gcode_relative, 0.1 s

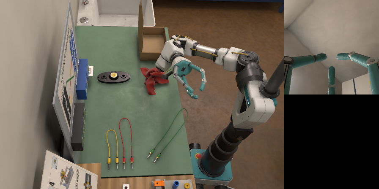R 372 166 547, -24 94 26, -91 -13 -40, 27, tips 0 -20 199, 17 10 200, -17 10 200. Camera 591 759 1314, -3 -59 -81, -100 -6 7

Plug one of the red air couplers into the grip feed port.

G91 G1 X-0.8 Y6.6 Z-38.1 A-3.4 B-7.8 C0.3 S26.9
